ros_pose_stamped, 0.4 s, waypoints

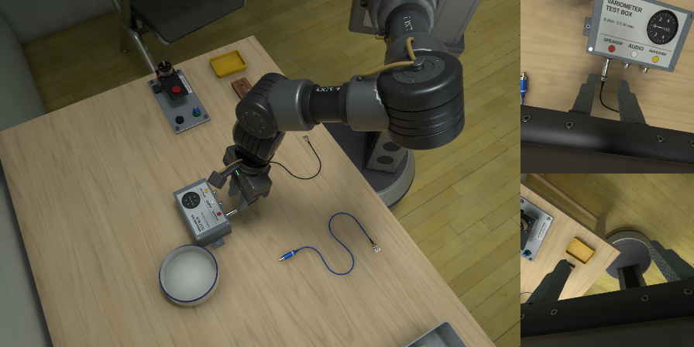R 523 72 250, 0 0 -100, 0 -100 0, 110. L 309 630 75, 20 17 -97, 65 -76 0, 30. Camera 186 1012 871, 10 -49 -87, -98 -20 0
right_pose: {position: {x: 0.5228, y: 0.0716, z: 0.2501}, orientation: {x: 1.000, y: 0.000, z: 0.000, w: 0.000}}
right_gripper: {position: 0.1100}
left_pose: {position: {x: 0.3089, y: 0.6297, z: 0.0745}, orientation: {x: -0.931, y: -0.342, z: -0.121, w: 0.045}}
left_gripper: {position: 0.0301}

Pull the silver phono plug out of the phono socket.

right_pose: {position: {x: 0.5228, y: 0.0715, z: 0.2501}, orientation: {x: 1.000, y: 0.000, z: 0.000, w: 0.000}}
left_pose: {position: {x: 0.3155, y: 0.6392, z: 0.0319}, orientation: {x: -0.931, y: -0.341, z: -0.122, w: 0.046}}
